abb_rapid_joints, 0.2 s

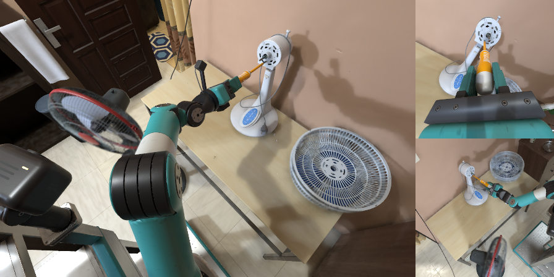R joints -54 28 101 52 -16 166, 719 234 1124, 99 7 -15, 15 -72 68, 31. Torso joints 604. Camera 359 -86 1589, 31 41 -86, 74 -67 -6
MoveAbsJ [-54.4,27.6,100.7,52.3,-16.0,166.5], vmax, fine, tool0;
g_MoveTo 30.5;
Set_torso [604.2];

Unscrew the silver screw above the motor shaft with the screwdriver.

MoveAbsJ [-53.9,28.1,99.9,51.8,-16.2,166.4], vmax, fine, tool0;
g_MoveTo 21.0;
